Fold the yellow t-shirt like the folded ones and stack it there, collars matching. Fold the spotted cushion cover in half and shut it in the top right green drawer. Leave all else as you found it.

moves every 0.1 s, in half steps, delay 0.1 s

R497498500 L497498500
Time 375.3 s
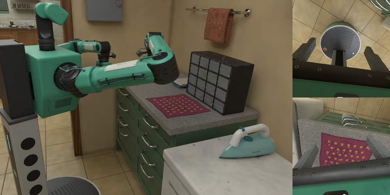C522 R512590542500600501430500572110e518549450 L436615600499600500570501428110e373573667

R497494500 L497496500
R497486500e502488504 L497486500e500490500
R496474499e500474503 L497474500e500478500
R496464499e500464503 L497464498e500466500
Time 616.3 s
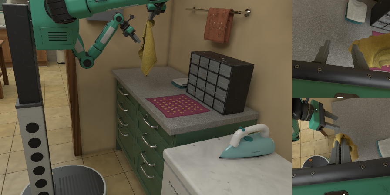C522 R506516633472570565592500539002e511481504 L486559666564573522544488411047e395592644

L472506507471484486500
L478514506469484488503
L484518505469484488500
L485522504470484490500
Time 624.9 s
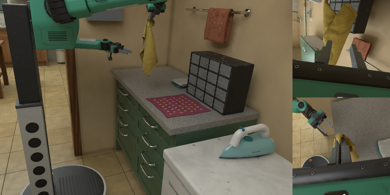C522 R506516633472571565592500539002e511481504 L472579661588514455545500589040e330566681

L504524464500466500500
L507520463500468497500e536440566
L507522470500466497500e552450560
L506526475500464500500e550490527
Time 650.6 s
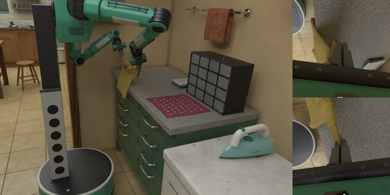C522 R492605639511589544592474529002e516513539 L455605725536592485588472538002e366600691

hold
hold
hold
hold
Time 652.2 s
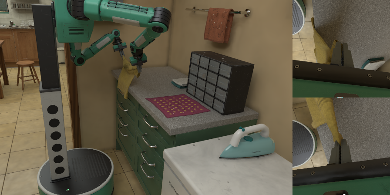C522 R493606640510589544592475529002e516512539 L456606726535592485588473538002e367600692

R526522509494496505500 L523522512497500510500e520490534
R529522511492496507500 L528524513496500509500e531492525
R527524510492498507500e504500522 L528524513496500509500
R526524509494498508500e500518517 L526524512497500510500
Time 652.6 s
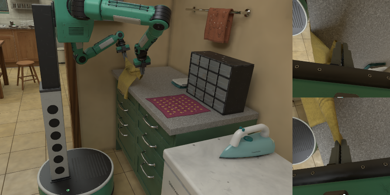C522 R499611642505592540593481532002e517510545 L462611728529594483590479539002e371598699

R527522507494496508500e500512520 L526522512497500510500
R529522508494496508500 L526522512497500510500
R527522510494496508500 L526524512497500510500
R527524510491496509500 L525524513497500510500
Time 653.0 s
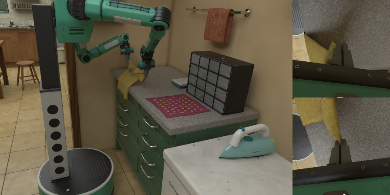C522 R505616644498593536593488535002e517512549 L468617731521596481591488539002e378597702

R527522510491496509500 L526522512497500510500
R526522509491496509500 L526522512497500510500
R527524507493496510500 L526522512498500513500
R526524509493496510500 L526522512498500513500
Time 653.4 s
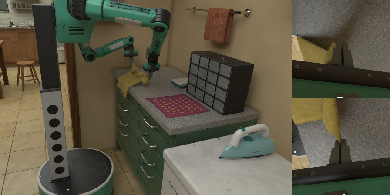C522 R512622647491595529592497538002e517514555 L474622734513597479592497539002e387594705

R527522510493496510500 L526522512496498512500
R527522510491496509500 L526524512496500512500
R526522509490496510500 L526522512496500512500
R526522509492496511500 L526522512496500512500
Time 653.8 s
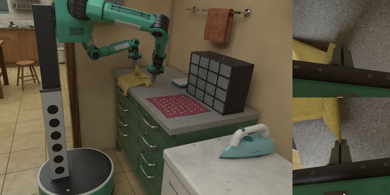C522 R518627649483596523591506541002e516521560 L480628737503597476592507539002e396590709

R526524509492496511500 L526522512498500513500
R526522509492496511500 L526522512498500513500
R526522509490496510500 L526520512496500512500
R520518507492498507500 L521516508497500510500
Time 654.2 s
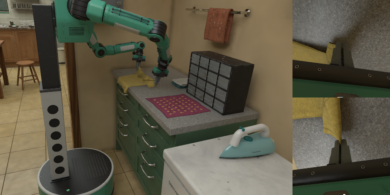C522 R524632651474595516589517543002e514529568 L486633740493596474590518539002e407585712

R512510504495498506500 L514510505499500509500
R504502501 L504504501
hold
R497498498
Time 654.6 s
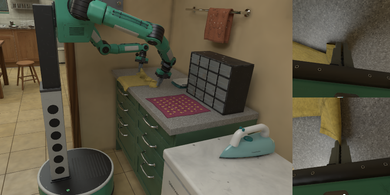C522 R528635653469594512587523544002e511534574 L490637741486595472589524538002e414580713

hold
hold
hold
hold
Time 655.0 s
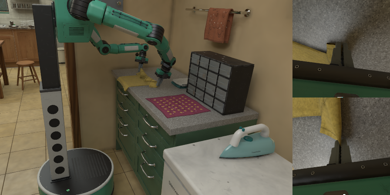C522 R528635653469594512587523544002e511534574 L490637741487595472589524538002e414580713

hold
hold
hold
R504498501 L503498502
R510500503497500500500 L509498504
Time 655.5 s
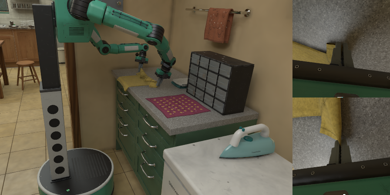C522 R528635653469594512587523544002e511534574 L490637741487595472589524538002e414580713

R516500505498500499500 L515498506
R522500506500500497500 L521500508501500498500
R524500508498502496500 L525500510504502498500
R523502509 L523500509
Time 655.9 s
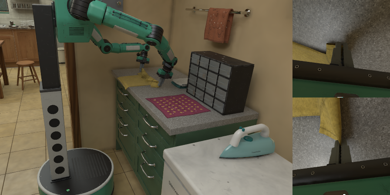C522 R532636654469595511587523543002e510535577 L493637743487595472589523538002e418577714

R524500508498500496500 L522498511503500500500
R524500508 L523498509504500498500
R518500506500500497500 L518500506
R510500503500500497511 L512498504501500498509
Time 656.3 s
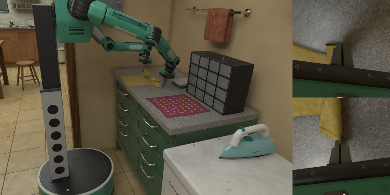C522 R537636657472595510588522543002e508537583 L499637746487596475590522538002e424572716

R506498499 L504496501
R506496499501500498517 L503496500501500498511
R516492502504502495500 L511494505502500497500
R528486506504502491503 L519490511505500494500
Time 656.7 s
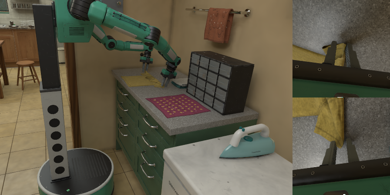C522 R540637657473596510588520543023e507538585 L501638747488596475590521538023e426570716

R530478500506504485500 L521482515507500488500
R520470493506504482500 L519476514507500483500
R507462483503502485500 L510468503509500484500
R494458481501502491500 L501464488508500489500
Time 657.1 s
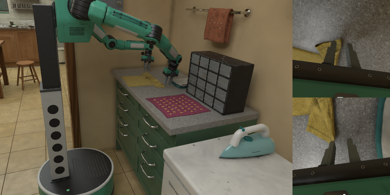C522 R546633658483597514591510541026e510533581 L506635750496598479591512539023e426570717

R489458477500502493500e518456471 L497464483508500493500
R488458479499502494503 L497466483506500495500
R490460480499500494500 L499468482506500495500
R488462479496500495500 L497468480506500495497
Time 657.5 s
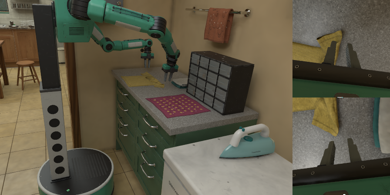C522 R544624654489598515592504540029e514522573 L506627747503599485592503539023e421575714

R487460481496500495500 L497466480506500495500
R485462479498500496500 L495468479505500496500
R489468482500500497500 L496472482504500498500
R492478487500500497500 L497480488504500498500
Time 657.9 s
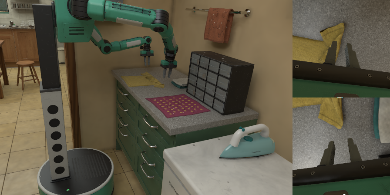C522 R542616650493599513592501540029e517514567 L506621743507599490592498539020e417579712

R495488494
hold
L498498499
hold
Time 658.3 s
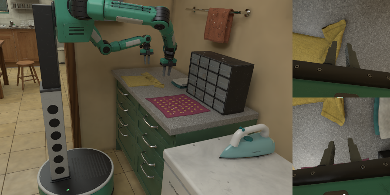C522 R541613648494599513592500540029e517511565 L506618742507599491592497539020e417580711

hold
R497498498
L497498490
L498500476503500500500
L496504458504500501497
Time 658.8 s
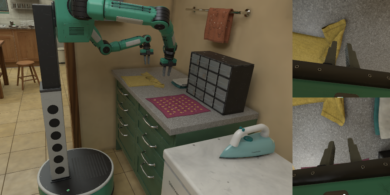C522 R541613648494599513592500540029e517511565 L506618741507599491592497539020e416580711

L495506439504498501500e493518475
L495506429
L495508425503500500500
L497510426504500501496
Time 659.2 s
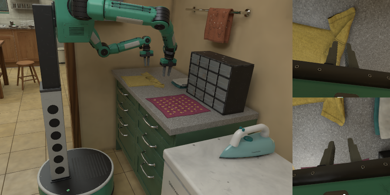C522 R541614648494599513592500540029e517511565 L505620730507600494592496540017e414584705

L497512429504500501500
L496512430506500499500
L497514429
L496520430506500499496
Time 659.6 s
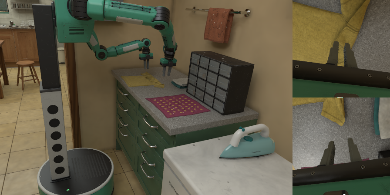C522 R541614648494599513592500540029e517511565 L505622714508600498592494540013e412589697

L497526433506500499500
L497536443506500499500e494508474
L500548456504500501500e496506482
L497552473504500501500
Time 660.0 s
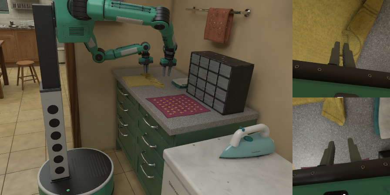C522 R541613648494599513592500540029e517511565 L505628700508600502591492540007e409592689

R497498500 L497544490
L498526499
L497510500
hold
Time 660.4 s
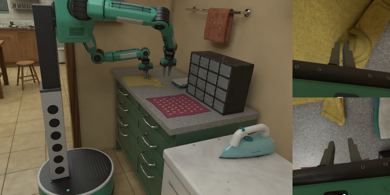C522 R541614648494599513592500540029e517511565 L505638696508600504591491539007e408593686

hold
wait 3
L499498502
hold
hold
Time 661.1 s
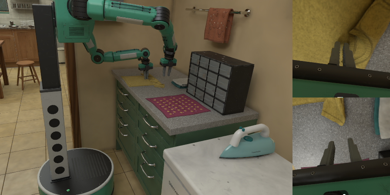C522 R541614648494599513592500540029e517511565 L505638697508600504592491539007e408593686

hold
L497498500
L497500500
L497502500
L497504500
L498504499
L498502499
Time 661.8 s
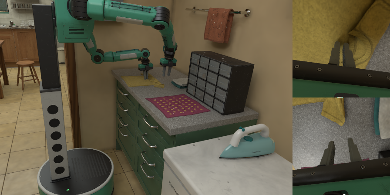C522 R541614648494599513592500540029e517511565 L505639697508600504592491539007e408593686

L498502499
L497504500500500500497
hold
L497500500498500499508
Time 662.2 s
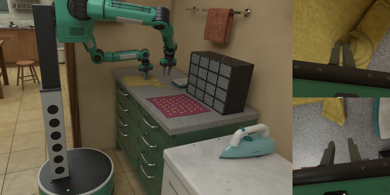C522 R541614648494599513592500540029e517511565 L505640697508600504592491539000e408593686

hold
L498500499500500500500
hold
hold
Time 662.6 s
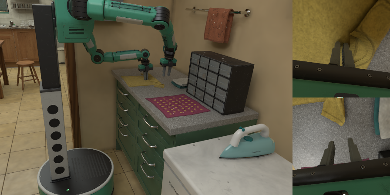C522 R541613648494599513592500540029e517511565 L505640697508600503591491539006e408593686

L497498500
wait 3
L502500501500500500509
L505500504500500500519
L508500503
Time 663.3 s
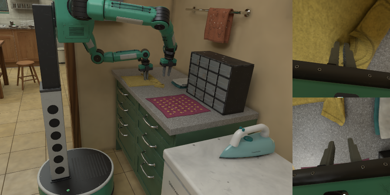C522 R541614648494599513592500540029e517511565 L505640697508600504592491539015e408593686

L509500504500500500509
L509500504
L506500505500500500510
L506500505
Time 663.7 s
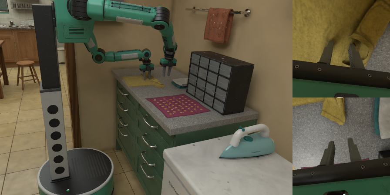C522 R541614648494599513592500540029e517511565 L507640698507600503592492539034e410592687

L509500504501500498509
L509500504
L506500505501500498509
L508500506
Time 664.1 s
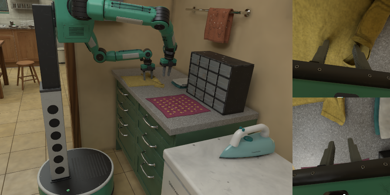C522 R541614648494599513592500540029e517511565 L509640699507600504592492539053e412591687

L508500506500500500510
L509500504
L509500504501500498509
L508500506
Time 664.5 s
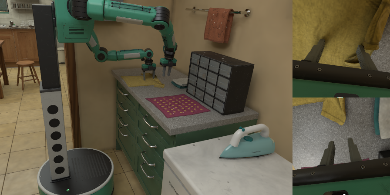C522 R541614648494599513592500540029e517511565 L512640699507600503592492539072e415589688

L506500505500500497510
L508500506
L508500506500500500509
L509500504
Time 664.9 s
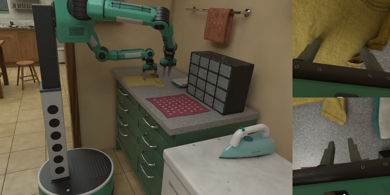C522 R541613648494599513592500540029e517511565 L514639700508600503591492540091e417588688

L509500504501500498510
L509498504
L506500505
hold
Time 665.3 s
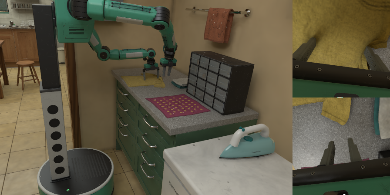C522 R541614648494599513592500540029e517511565 L516639701507600503592492540110e419587688

hold
hold
hold
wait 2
L503498502498502503500
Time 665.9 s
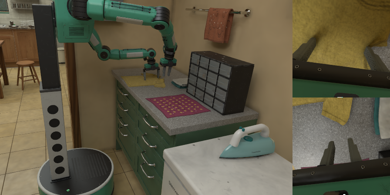C522 R541613648494599513592500540029e517511565 L517639702507600503592492540110e420586688

L509494504495502511500
L525492510492500514500
L538488515493500512493
L535478516498502506494
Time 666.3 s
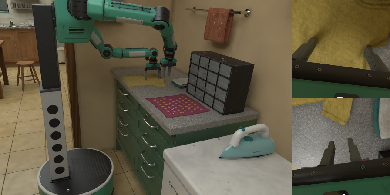C522 R541614648494599513592500540029e517511565 L519639703500600500592500539110e427581690

L523464512501506498489
L506446505502510494500
L494436498503514492483
L480444493503522492500
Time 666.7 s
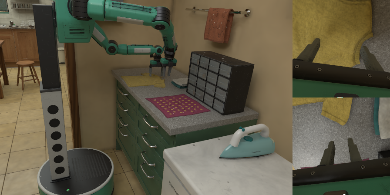C522 R541614648494599513592500540029e517511565 L525632705498600499594502535092e433575691

L471454489503530492494e468520516
L463466486504534495500
L460474483502534497494
L457478481502536497500
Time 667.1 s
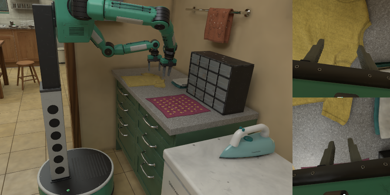C522 R541613648494599513592500540029e517511565 L520621703504600502599496515075e426581694

L457480481504536498495
L458482479504536498500
L458482479502534497494
L457482481504534498500
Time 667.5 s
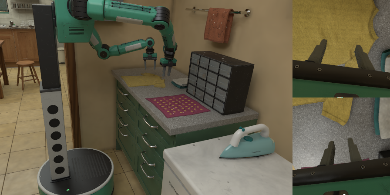C522 R541613648494599513592500540029e517511565 L511617699507600503599493488064e417586697

L457482481504536498495
L457484481503536500500
L457484481504536498495
L458484479506536499500
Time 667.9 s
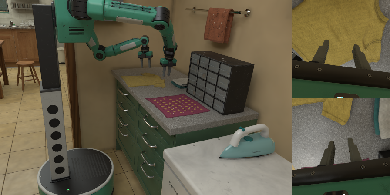C522 R541614648494599513592500540029e517511565 L502614695510599503592492462053e409589701

L457484481506534499495
L457484481504534498500
L460484481504534498497e476498530
L467486484504528501500
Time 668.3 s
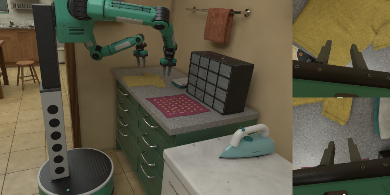C522 R541614648494599513592500540029e517511565 L493611691512599504579493439043e401590705

L475490490504520501500
hold
L494498498500504500500
hold
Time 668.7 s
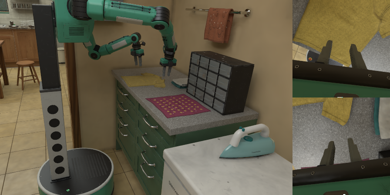C522 R541613648494599513592500540029e517511565 L488609688513599505568495427040e398590709

hold
hold
L498498499 B500498506
B501494516
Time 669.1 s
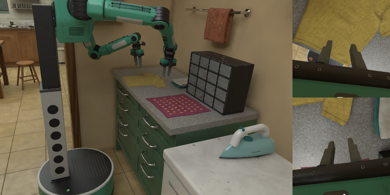C522 R541614648494599513592500540029e517511565 L488609688513599505567495426040e398590709

B501489528
B501485538
B501481548
B502477557
